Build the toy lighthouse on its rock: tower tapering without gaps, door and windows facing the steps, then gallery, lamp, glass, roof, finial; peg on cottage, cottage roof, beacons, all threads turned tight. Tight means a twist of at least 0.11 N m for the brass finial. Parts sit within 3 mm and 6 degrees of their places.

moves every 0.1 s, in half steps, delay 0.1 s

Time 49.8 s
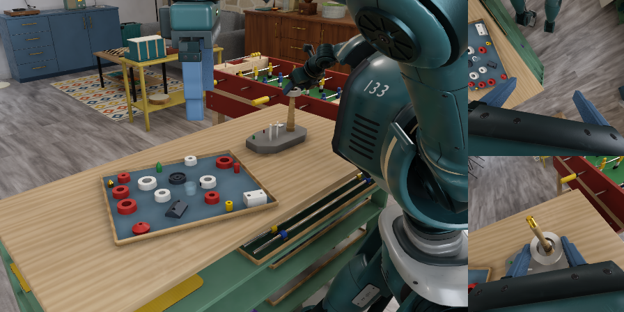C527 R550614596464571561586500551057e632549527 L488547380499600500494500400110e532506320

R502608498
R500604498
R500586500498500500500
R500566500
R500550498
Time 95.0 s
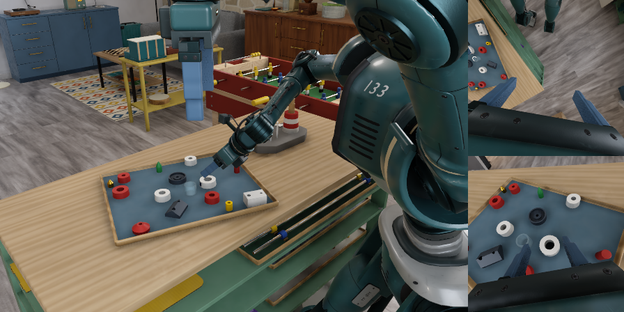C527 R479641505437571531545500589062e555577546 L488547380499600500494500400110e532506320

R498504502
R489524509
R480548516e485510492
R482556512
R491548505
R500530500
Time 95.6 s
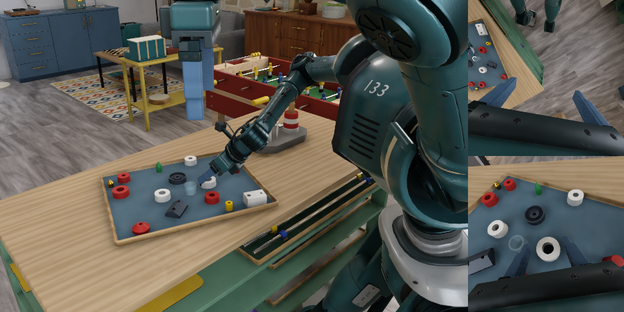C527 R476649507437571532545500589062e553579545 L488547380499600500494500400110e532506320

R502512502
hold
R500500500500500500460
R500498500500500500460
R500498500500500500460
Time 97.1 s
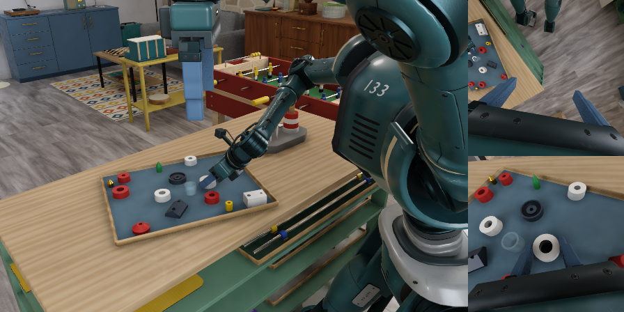C527 R476653507437571532545500589048e552581544 L488547380499600500494500400110e532506320

R500406502
R503396504500502500500
R516396520500508500500
R530404538500518500500
R547420560500528500500
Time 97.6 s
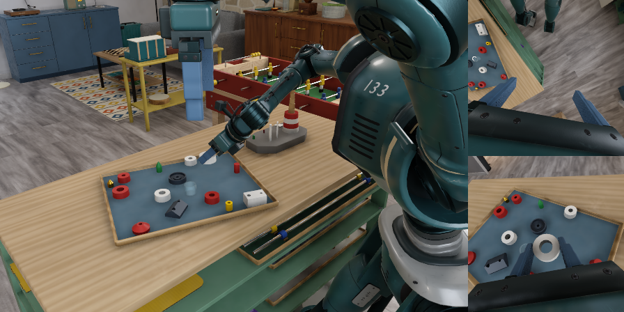C527 R477630509438571533547500588048e558572548 L488547380499600500494500400110e532506320

R559436576502534500500
R565446582502536500500
R567448583500536500500
R567448583500538500500
R569446583502538500500
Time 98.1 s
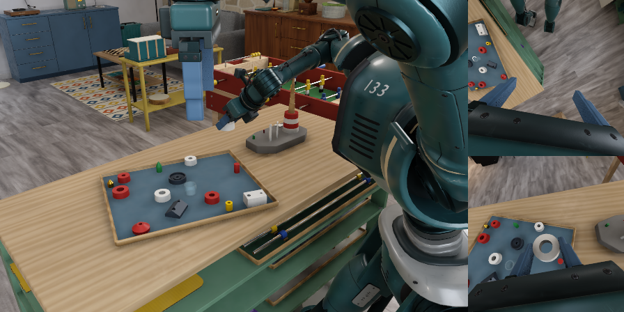C527 R492613528449571549570500572048e575562551 L488547380499600500494500400110e532506320

R569446583502538498500e571482494
R569446583500538498500
R567448581500538500500
R567448581502536500500
R569446581502538500500
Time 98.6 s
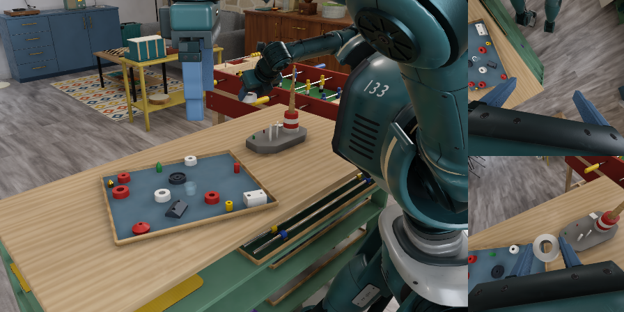C527 R510599549469571563590500544048e594556549 L488547380499600500494500400110e532506320

R569446579500538500500
R569450579500538500500
R571454581500538500500e536502486
R573464583502538500500
R574476585502538498500
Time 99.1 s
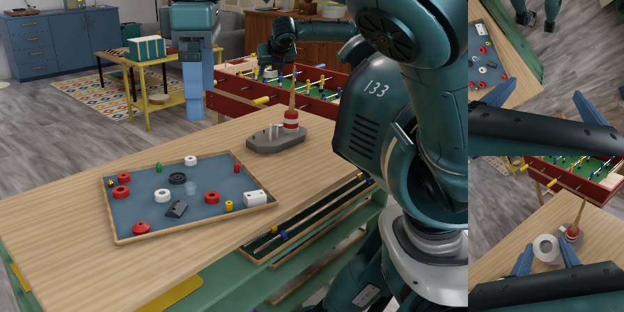C527 R528585570491571570599500512048e607554544 L488547380499600500494500400110e532506320

R576488586502538498500
R575496584500536500500
R562502570500530500500e513500493
R546504550500522500500
R523502527502512500500
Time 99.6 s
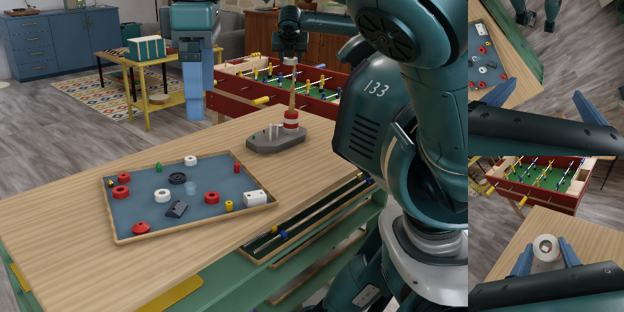C527 R547583592514571569598500480048e613553542 L488547380499600500494500400110e532506320

hold
R500500500
hold
hold
R500502504
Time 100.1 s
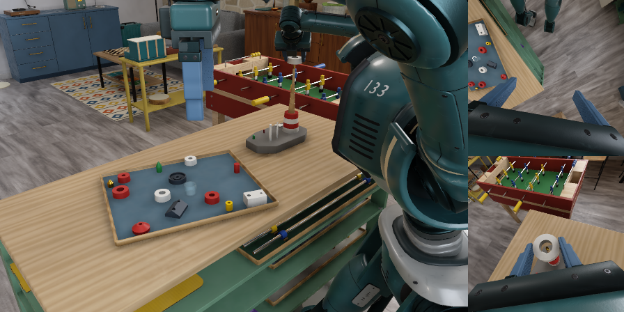C527 R550583595518571569597500475048e613553541 L488547380499600500494500400110e532506320

R497506508
R497532506
R500560502
R500582500
R500594500e498506502
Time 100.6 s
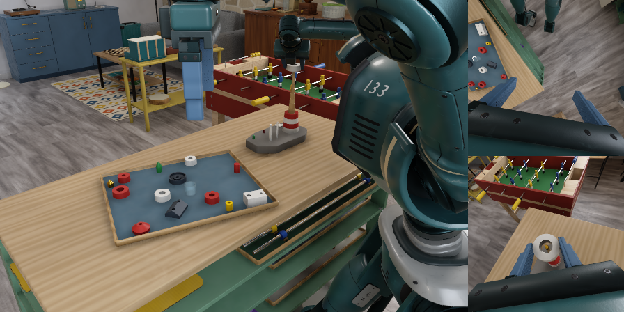C527 R550591597518570569597500475048e613553541 L488547380499600500494500400110e532506320

R500600500e491506505
R500600500e485508508
R500598500e483508510
R500590500
R500574498
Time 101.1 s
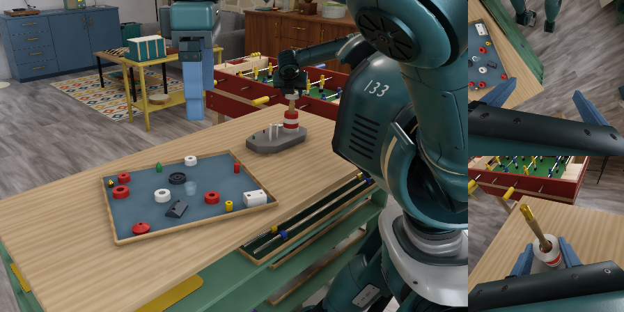C527 R550617597518570569597500475048e610555543 L488547380499600500494500400110e532506320

R500554498
R500540498
R500534500
R498522502
hold
